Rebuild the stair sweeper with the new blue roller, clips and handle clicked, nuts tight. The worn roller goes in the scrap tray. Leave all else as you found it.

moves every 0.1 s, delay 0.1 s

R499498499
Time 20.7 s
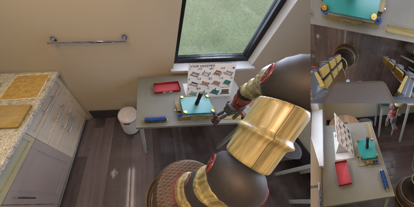C553 R611688355500600500596500527132e568545294

B503499500
B511497500
B521495499
B529493499
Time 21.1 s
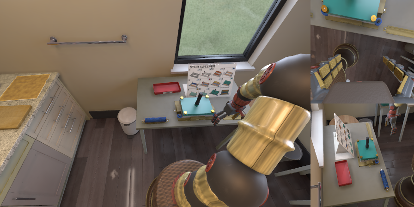C553 R611688356500600500596500527132e568545297

B534492499
R499499500 B536491499
B534492499
B529493500
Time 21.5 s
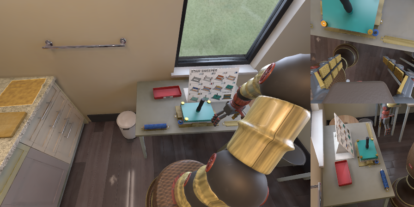C553 R611688355500600499596501527132e568545294

B520495500
B510498500
hold
hold
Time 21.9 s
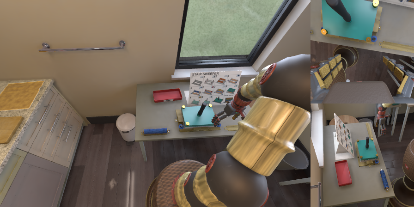C553 R611688354500600500596500527132e568544292

hold
hold
R501504508500508500460
R502508514500516500460
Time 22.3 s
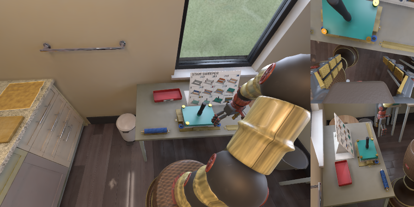C553 R611689356500600500598500522132e569545296

R503514522500520500460
R504518528501520499500
R504519525501519499500
R502518518501519500500
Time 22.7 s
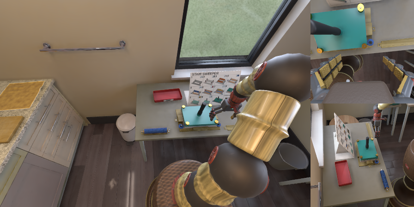C553 R613697367500600499600500492126e573552305

R501513509501519500460
R500508503501521500460
R500503500501530499460
R499500499501539499460
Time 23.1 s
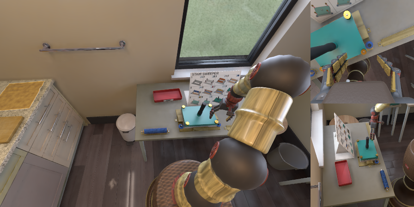C553 R613701370500600499591500458091e575555309

R499498499501543500460
R500498499500544500460
R500499498500544500500
R499499499500544500500
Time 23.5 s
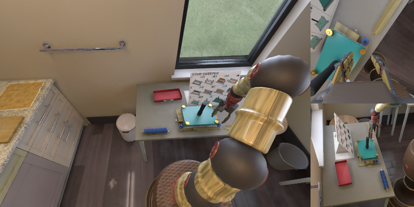C553 R613701370500600500546500411055e575555309

R499498498501545500500
R499498499501542500500
R499498498500526500500
hold
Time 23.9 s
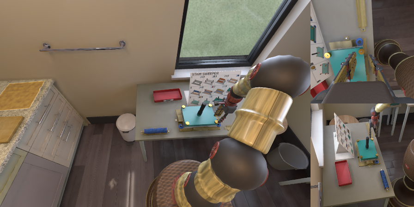C553 R613701370500600500492500400042e575555309

R500498499500501500500
hold
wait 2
R498498498
R498497498
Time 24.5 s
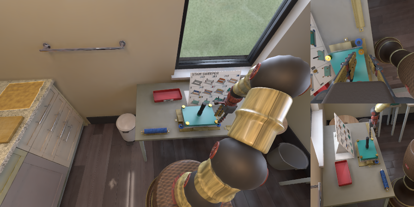C553 R613701370500600500491500400042e575555309

hold
hold
hold
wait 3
R501505499
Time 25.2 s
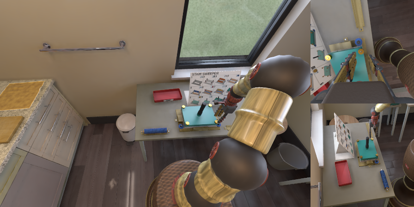C553 R613701369500600500491500400042e575555309

R502512500
R503516501
R504517502
R503518500
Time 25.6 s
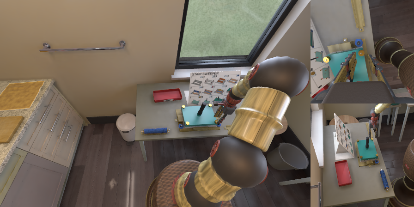C553 R614707370500600499491499400042e578559313

R501517500501500500471
R500513499
R499509498
R499503499
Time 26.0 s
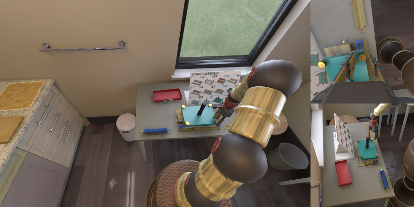C553 R615714370500600500491500400039e580563315

hold
R499498499
hold
hold
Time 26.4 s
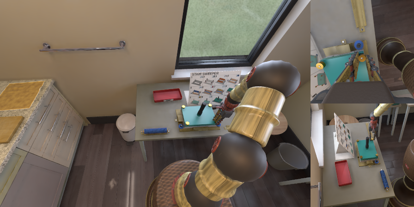C553 R615715370500600500491500400024e580563316

hold
hold
R499498499500486500500
R499498499500471500500
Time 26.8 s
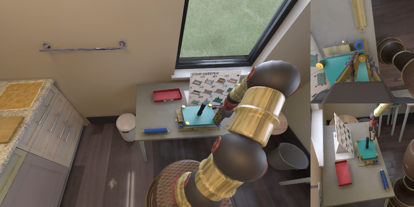C553 R615715370500600500493500400023e580563316

R499498499500458500500
R499498499500449500500
R499498499500445500500
R499498499500444500500
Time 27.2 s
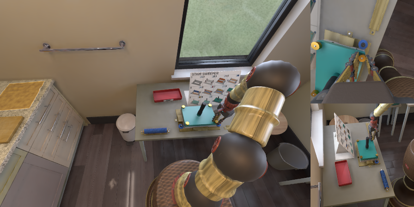C553 R615715370500600500556500417023e580563316

R499498499500444500500
R499498499500445500500
R499498499500445500500
R499498499500444500500
